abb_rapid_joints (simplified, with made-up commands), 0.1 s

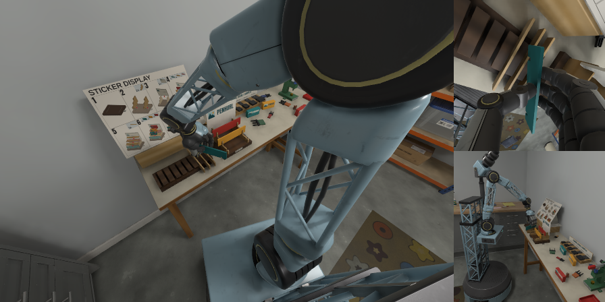R joints -12 4 18 127 -29 45 86, 535 160 966, 28 -21 -94, 75 -56 35, 0, tips 0 1 169, 30 24 179, 0 24 179, -30 24 179. Torso joints 358. Base. Camera 16 182 1508, 65 -18 -74, -27 -96 0
MoveAbsJ [-11.6,4.1,18.0,126.8,-29.1,44.9,86.3], v10, fine, tool0;
g_MoveTo 0.0;
Set_thumb [0.0,0.8,169.0];
Set_index [30.3,23.8,179.1];
Set_middle [0.0,23.8,179.1];
Set_ring [-30.3,23.8,179.1];
Set_torso [357.9];
Set_base [0.0,0.0,0.0];

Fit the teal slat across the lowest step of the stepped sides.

MoveAbsJ [-7.7,-0.6,15.7,131.8,-26.0,37.5,67.5], v300, fine, tool0;
g_MoveTo 0.2;
Set_thumb [0.0,6.6,165.9];
Set_index [30.3,19.2,178.0];
Set_middle [0.0,19.2,178.0];
Set_ring [-30.3,19.4,177.9];
Set_base [-0.1,0.0,0.0];
